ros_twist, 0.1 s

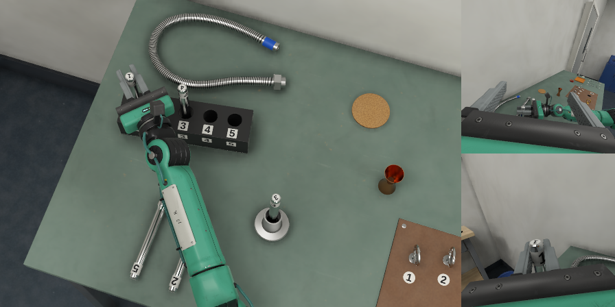R 749 23 205, 84 54 -1, 54 -84 0, 19. L 595 216 485, 41 -91 -7, -91 -41 -3, 110. Camera 44 -288 1675, 35 5 -94, 11 -99 -1

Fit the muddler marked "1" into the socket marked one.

right_twist: {linear: {x: 0.000, y: -0.002, z: -0.056}, angular: {x: 0.00, y: 0.00, z: 0.00}}
right_gripper: {position: 0.001}
left_twist: {linear: {x: 0.000, y: 0.000, z: 0.000}, angular: {x: 0.00, y: 0.00, z: 0.00}}
left_gripper: {position: 0.110}
